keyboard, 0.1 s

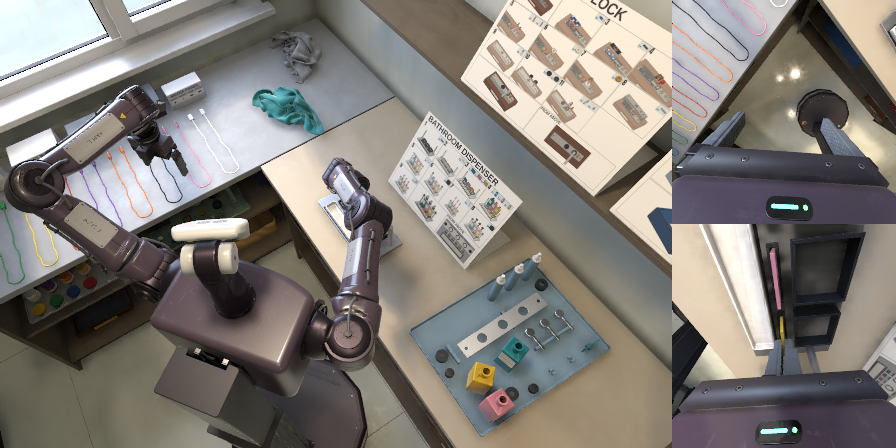R 23 1353 774, 18 94 -29, 86 0 52, 3. L -541 1038 833, 0 100 0, 94 0 -35, 110. Base. Camera 2190, -5 86 52, 100 6 0

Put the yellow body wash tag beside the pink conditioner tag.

R> f3 x3
